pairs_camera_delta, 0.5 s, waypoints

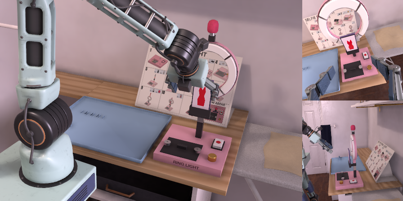R 130 -26 1071, 21 34 92, 93 20 -29, 110. Base. Camera 754, 5 -89 -45

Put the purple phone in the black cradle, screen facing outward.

done
